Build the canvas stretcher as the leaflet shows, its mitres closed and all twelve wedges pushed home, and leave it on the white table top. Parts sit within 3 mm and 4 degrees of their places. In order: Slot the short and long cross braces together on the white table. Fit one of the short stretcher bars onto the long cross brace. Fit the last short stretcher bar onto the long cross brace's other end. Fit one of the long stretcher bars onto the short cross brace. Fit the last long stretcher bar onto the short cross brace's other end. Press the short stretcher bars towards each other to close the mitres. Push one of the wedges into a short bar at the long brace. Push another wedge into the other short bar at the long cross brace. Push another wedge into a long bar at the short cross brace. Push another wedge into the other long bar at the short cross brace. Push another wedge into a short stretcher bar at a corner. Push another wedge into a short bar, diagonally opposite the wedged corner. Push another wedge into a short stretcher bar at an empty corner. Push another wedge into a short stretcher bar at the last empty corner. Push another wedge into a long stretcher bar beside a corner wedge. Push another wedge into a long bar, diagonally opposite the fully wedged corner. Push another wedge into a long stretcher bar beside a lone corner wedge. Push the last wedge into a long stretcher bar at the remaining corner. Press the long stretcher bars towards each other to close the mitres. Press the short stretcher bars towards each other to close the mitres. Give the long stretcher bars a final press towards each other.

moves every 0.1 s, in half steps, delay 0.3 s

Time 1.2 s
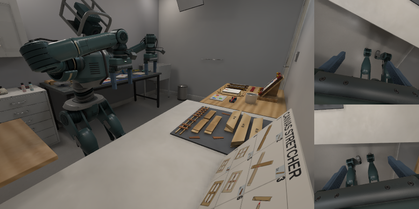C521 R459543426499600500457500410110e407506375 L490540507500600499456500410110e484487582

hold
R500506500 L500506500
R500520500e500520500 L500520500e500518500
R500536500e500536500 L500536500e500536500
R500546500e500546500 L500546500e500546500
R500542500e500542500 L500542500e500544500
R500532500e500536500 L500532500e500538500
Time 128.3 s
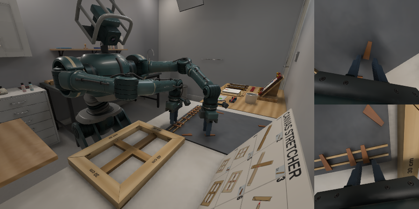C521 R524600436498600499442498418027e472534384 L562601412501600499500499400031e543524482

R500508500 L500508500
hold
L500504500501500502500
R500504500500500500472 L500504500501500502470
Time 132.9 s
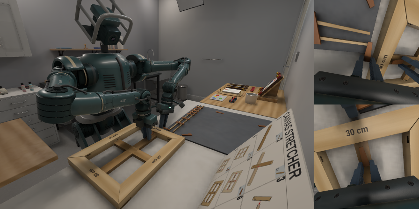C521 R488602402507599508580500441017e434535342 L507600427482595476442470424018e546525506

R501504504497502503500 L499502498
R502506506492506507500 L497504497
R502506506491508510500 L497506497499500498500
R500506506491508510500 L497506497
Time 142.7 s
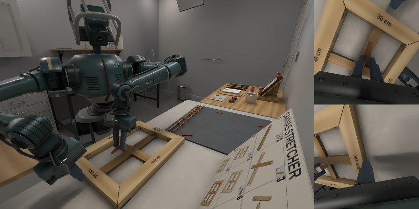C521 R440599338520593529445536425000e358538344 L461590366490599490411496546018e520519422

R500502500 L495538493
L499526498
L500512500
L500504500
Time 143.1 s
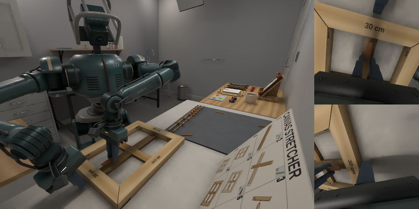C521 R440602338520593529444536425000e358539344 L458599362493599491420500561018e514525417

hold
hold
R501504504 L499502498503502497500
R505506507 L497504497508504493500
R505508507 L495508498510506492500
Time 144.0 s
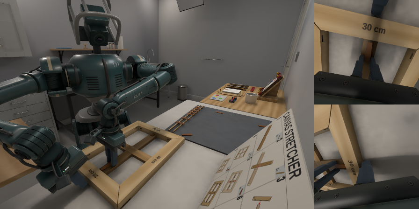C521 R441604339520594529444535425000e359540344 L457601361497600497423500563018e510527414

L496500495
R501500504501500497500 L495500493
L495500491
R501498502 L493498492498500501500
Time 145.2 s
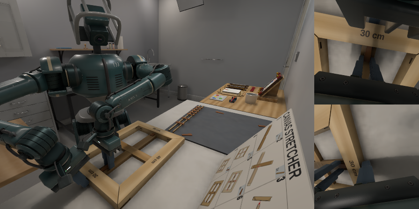C521 R442604340521593529445536425000e359540344 L455602359500600499423500564023e505528412

R500500500 L507498508500496500500
R499500496 L516498520500490500500
L520498524500490500500e524484512
L515500516e516488509
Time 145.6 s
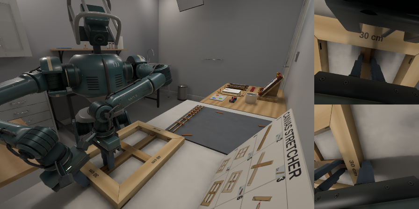C521 R442604340521593530445536425000e359540344 L455602359499600499423500564023e506528412

R497502499 L505498507
L501500504
hold
R500500500498498501500
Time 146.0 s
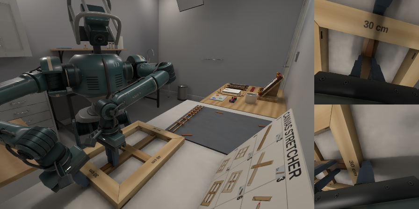C521 R441604340521593530445536425000e359540344 L458601363499600499420500560023e509526414

L500500500500500500477
hold
hold
hold
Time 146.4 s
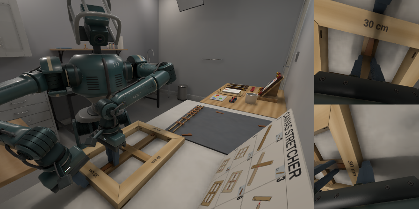C521 R441604340521593529445536424000e359540344 L458602363499600499420500560020e510526414

hold
hold
L499502498
R503498501 L496504495
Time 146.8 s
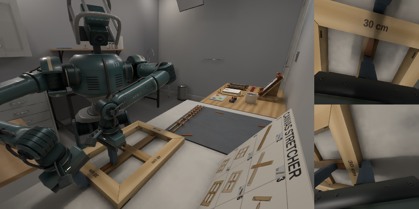C521 R441604340521593529445536424000e359540344 L458602363499600499420500560000e510526414

R503498503502500499500 L493504492
L492502490
R501500504 L491500488498500501500
R502500506502500499500 L488500485
L485500482497500503500
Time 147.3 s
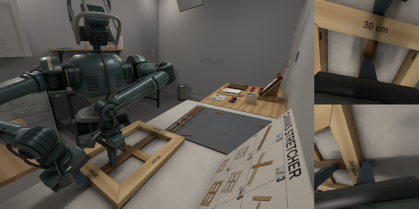C521 R442604340521593529445536424000e359540344 L457602362500600499420500560000e508526413

L484500480
R505500507 L483500479
L483500479
R505500509 L484500480
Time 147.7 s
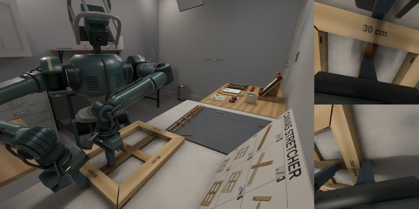C521 R441604340521593529445536425000e359540344 L456602360499600499420500560000e506527412

R506500510 L488500485
R506500510504498499500 L489500489
Re506496498
hold
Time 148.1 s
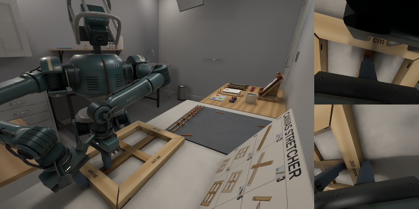C521 R442604340521593529445536425000e359540344 L454602357499600499420500560000e503528411

L493500492495500504500
hold
hold
R506500510 L495500493
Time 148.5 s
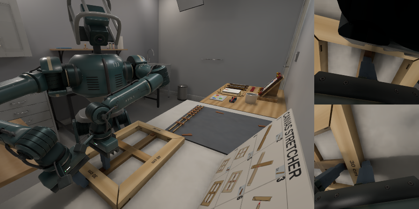C521 R441604340521593529445536425000e359540344 L453602357499600499420500560000e503528411

R505500509 L496500495496500501500
R502500506502500499500 L499498498498500501500
R499502503500500500500 L501496502500500500500
R497500499 L503482503
R496498495 L506466504
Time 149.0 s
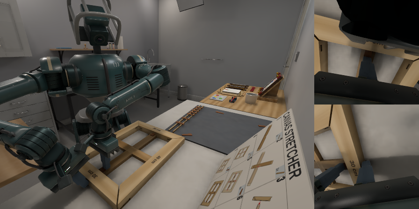C521 R441604340521593529445536425000e359540344 L453602357499600499420500560000e503528411

R495488493 L516452509500494500500e520464512
R495476493 L527446515500488500528
R501458497498502501500 L552450525500478500500
R510446505499502503530 L574462536500472500500
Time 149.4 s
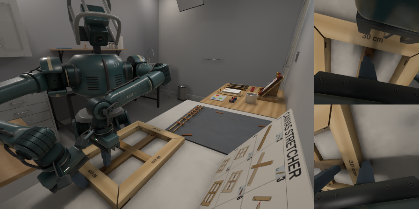C521 R441603339521593529445536425000e358539344 L455596358499600499419500559000e505524412

R531444518498504505500 L589476543500466500500
R553452531495508508500 L595488547500462500500e577480561
R571468541493510509500 L598496548501460502500e572482565
R582482548492512512500 L598500550503460501500
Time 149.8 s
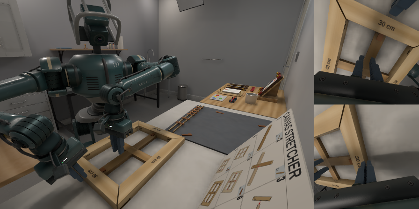C521 R443593340519594528443534425012e360536343 L469588364500600499410500543027e518518420

R588492552492514512500e595480491 L598502550502460499500
R591498553489514511500e604478499 L600502549502460499500
R589502554489514511500 L600500548500460500500
R588504552491514510500 L598502548500462500500
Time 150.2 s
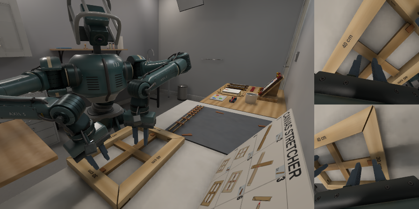C521 R459589349514597521434525429030e377532341 L489587375499600499401500515028e532516435

R585506549491512510500 L593506548502464499500e539500573
R579508545491512510500 L587508542502466499500e529498564
R559508535494510507500 L566508533500472500500
R539508524495506504500 L545508521500482500500
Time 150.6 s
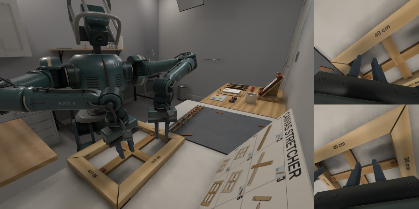C521 R478589360508599512426514434030e399529344 L509588385499600499401499487028e542516451

R520504512 L521504509502492499500
hold
hold
L498500501
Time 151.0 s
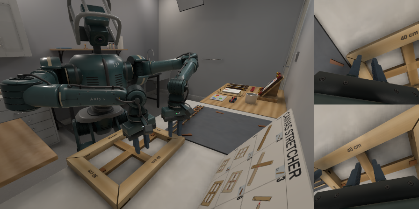C521 R487591365504600508423508437030e411529348 L520589390499600499404499473028e545516459

B500501501
B496504508
B489511522
R501500502 B480519538
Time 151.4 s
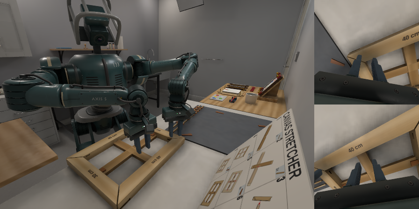C521 R487591366504600508423508437030e411529348 L520589390500600500404499473028e545516459

B474525550
B469529559
B467531564
B466531564
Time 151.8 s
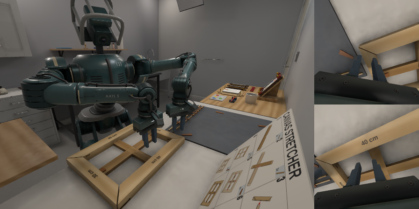C521 R499591386503600508431508428030e423529357 L529589414500600500407499462028e547516480

B469529558
B474524549
B482518536
B490510522
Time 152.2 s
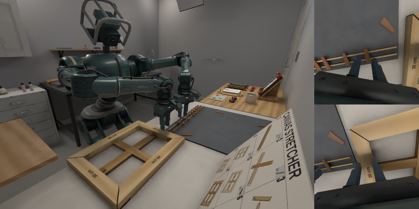C521 R514591420502600509445508417030e444529378 L538589452500600499416499446028e543516521

hold
hold
hold
hold
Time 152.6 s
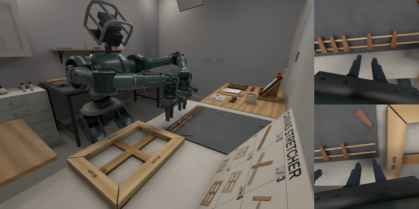C521 R517591431501600509449508414030e451529388 L539589465500600499419499442028e540516538

hold
R511500511498502501500 L510500509500496500500
R523502527494504502500 L521500522500490500500
R540508549491508504500 L539500541500480500500
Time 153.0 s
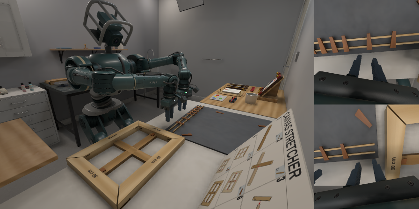C521 R517591430501600509449508414030e451529387 L539589464500600499419499442028e540516537

R551516560489510504500 L550502554500474500500
R547528557489508504500 L560508561500470500500
R535534542492506501500 L558516561500470500500e493508550
R519530523496504500500 L547528550502476499500
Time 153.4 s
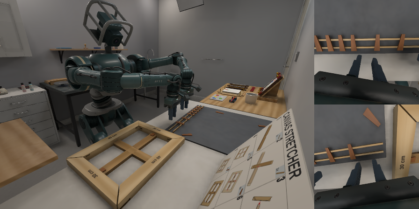C521 R525593440499600502444501417030e460530398 L548589472500600499428499430028e539517544

R507520508 L532532533501484497500
R502510499 L517530517500492500500
L507522506500496500500
L501512502
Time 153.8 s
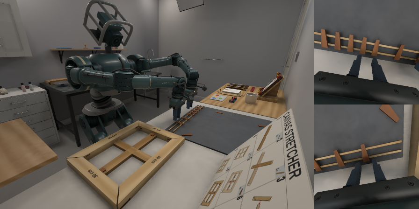C521 R529598444499600499442499418030e465533407 L556595482500600500440500420028e539520552

hold
L500500500
hold
hold
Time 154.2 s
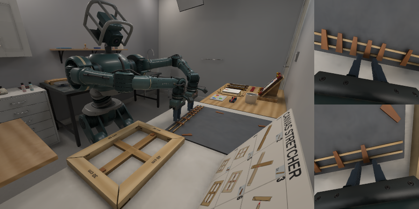C521 R529598444499600499442499418030e465533407 L557597482500600500441500420028e539521552

R500492500 L500492500
R500482500 L500482500
R500476500 L499476498
R502480499 L499480498
R502496499 L500496500
R502514499e501498502 L501514502
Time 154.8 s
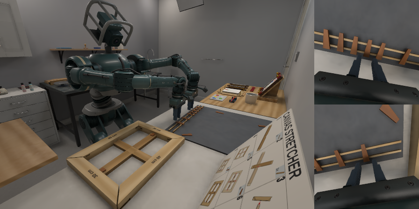C521 R529595444499600499442499418030e465532406 L557594482500600499440500420028e538520553

R502524499500502500500e501504504 L501524502
R502520499 L500520500
R498512501 L499512498
hold
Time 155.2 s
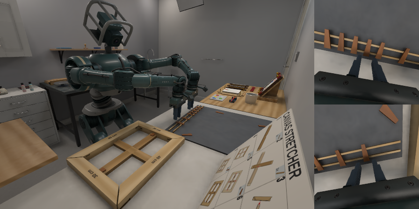C521 R529597444499600499442499419030e465531407 L557596482500600500441500420028e539521553

R500500500
hold
L501500502
R500506500 L501506502
R500514500 L501512502
R502520499 L501520502
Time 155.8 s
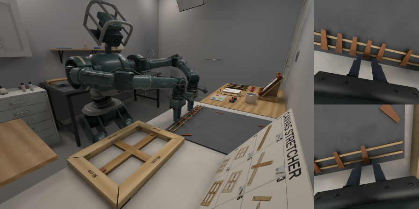C521 R529598444499600499442499419030e465532407 L557597482500600500440500420028e539522552

R502520499 L501520502
R500516500 L501516502499500498500
L502508499
R500504500
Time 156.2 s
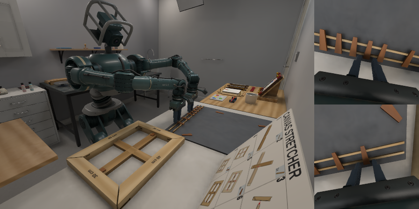C521 R529601444499600499442499419030e466534407 L557600482500600500440500420028e539523552

hold
hold
R500504500501500502470 L500502500500500500472
hold
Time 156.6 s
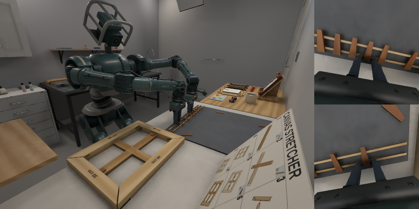C521 R529602444499600499442499419030e466535408 L557601482501600499440500420028e539523552

hold
hold
hold
hold
hold
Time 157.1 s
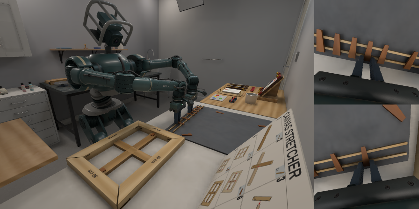C521 R530602444499600499442499419017e466535408 L557601482501600499440500420018e539523552

hold
R499492498 L502492499
R497480499500500500500 L502480499e498484501
R493462505499492498500 L499460492501506502500
R487456511499484496500 L496450484500514504500
R481464518498472494500 L494456468499530509500
R477480519500466494500 L492466452501544513500
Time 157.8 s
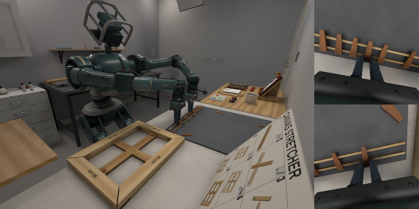C521 R529599444499600499443499418017e465533407 L557597482500600499439500420018e539521552

R479492519500470496500 L489476442499552515500
R487496511499482496500 L488480440498552516500
R496498506499492498500 L491488454496542512500
R498500501 L495492470497528508500
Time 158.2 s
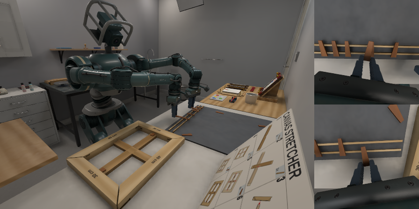C521 R525594448503600499462500408017e463530403 L555589473492600500420494440018e540520544

L499496485498514505500
hold
hold
hold
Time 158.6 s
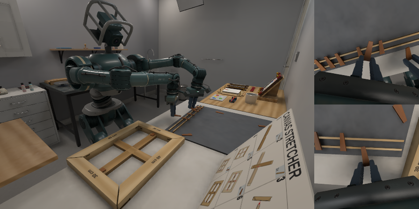C521 R524593448504600499465500406017e463530403 L554587466485599501409487460018e541521537

B501498496
B505495486
L499500498 B511490472
B516485457
B520481444
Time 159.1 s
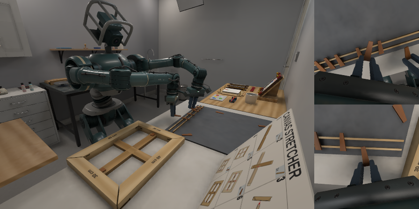C521 R524593447504600499464500407017e462530401 L554587465485599501409487461018e541521534

B523477434
B525475427
B526473424
B526473425
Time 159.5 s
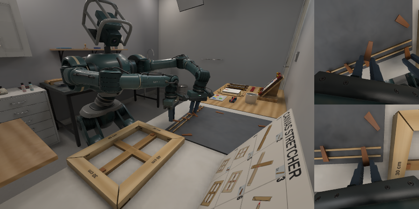C521 R518593425504600498452500412017e449530385 L550587438486599503405487473018e547521505

L498500501499500498500 B525475429
B522478436
L501500502 B519482446
R501500502 B514486459
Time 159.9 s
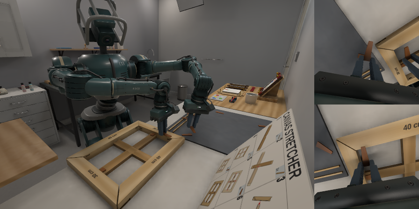C521 R502593390503600498434500425017e426530366 L536587396487599506401487494018e548521462

B509491473
hold
R501498502498500501500
hold
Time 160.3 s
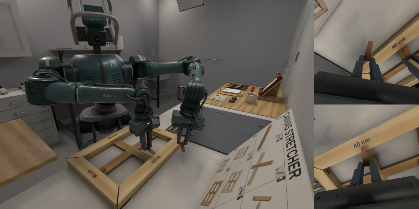C521 R487594369503600497424501435017e411530358 L522588370488599508401488509018e544521437

R500500500
hold
hold
hold
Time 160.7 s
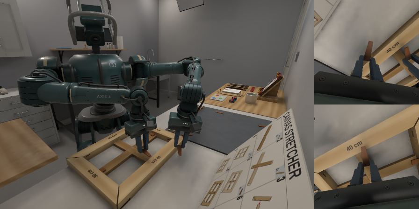C521 R486593368503600496424500436017e411529358 L521588369488599507401488509018e544521437

R497500508499490498500 L493502492501510504500
R491500516497480497500 L484506480501522508500
R488508524494470496500 L469510463501538513500
R487518527494468496500 L458514452500550517500
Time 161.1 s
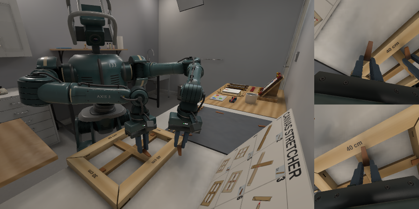C521 R486593368503600496425500434017e410530358 L520588368488599508402487512018e543521436

R489532521497474497500 L455520449499556520500
R494538511497486499500 L461530455499550520500
R497530503500494500500 L473542470499534513500
R501518502 L485548482498520507500e477524473
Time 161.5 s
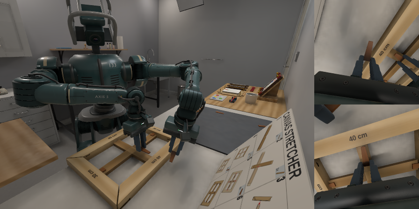C521 R483597373507600494440499420017e408531356 L513590359480597514413476542018e536526425

R500508500 L495542491
L499528498
L501516502500500500500
hold
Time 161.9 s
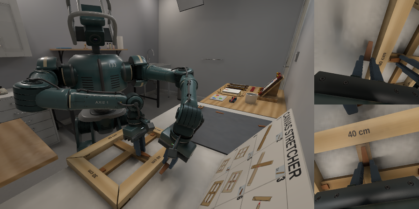C521 R483601374507600494442499418017e408534356 L509599354476596517423471557018e531532418

hold
hold
R502502499502498506500 L498502501
R502506499505498509500 L494504502
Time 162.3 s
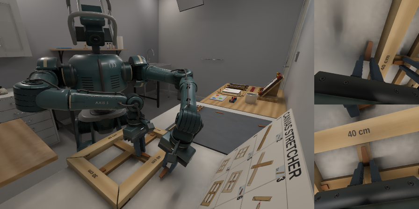C521 R483601374507600494442499418017e408534356 L509601355476596517423471557018e531533418

R502508499506496510500 L491508505
R501508497506496510500 L490508506
R503504497505498509500 L493506505
R504504499504498505500 L495504504498502501500
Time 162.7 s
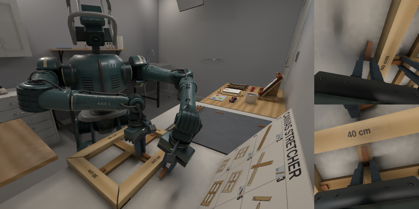C521 R483602374502600497443499418017e410535358 L508602355476596517423471557018e531533418

R506502498 L497502503
R507500495 L496500501501500502500
R506500493 L496500501
R507500495 L496500501
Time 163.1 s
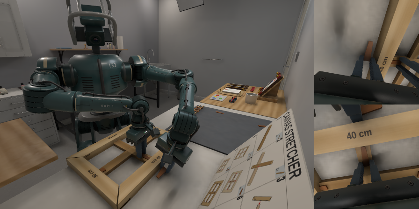C521 R484603373498600500445499417017e412536359 L507603356476596516424471558018e532533419

R509500495
R509500495 L496500501
hold
R503500497
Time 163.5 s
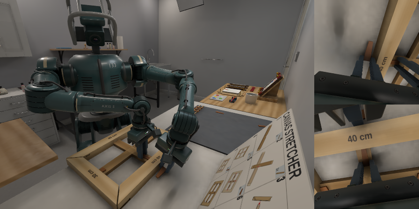C521 R485603372498600500445499417017e413536360 L506603356476596517424471557018e532534419

hold
hold
R503500497499500498510
R503500497499500498505
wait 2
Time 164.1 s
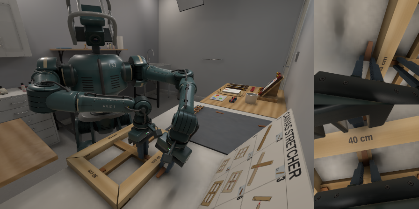C521 R486603372498600500445499417020e414536360 L506603356476596517424471557018e532534419

R491500505500504500500e494492496 L500500500
R476498516500508500500e480488488 L502500499
R471498520500508500500 L504500499
R480498514500506500500 L502500499499500498500
